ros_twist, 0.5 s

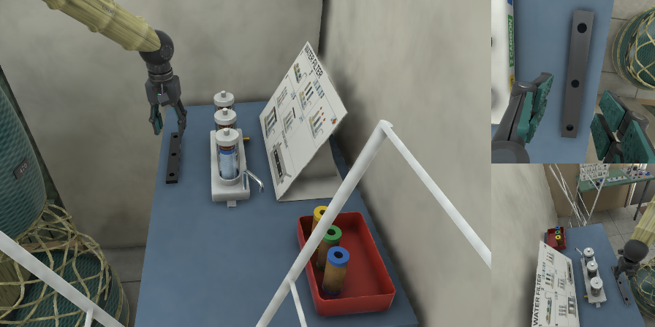R 553 182 119, 0 0 -100, -100 0 0, 56. Camera 870 -713 721, -9 77 -63, 100 9 -3

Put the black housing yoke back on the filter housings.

twist: {linear: {x: -0.009, y: 0.005, z: -0.102}, angular: {x: 0.01, y: -0.01, z: 0.34}}
gripper: {position: 0.056}
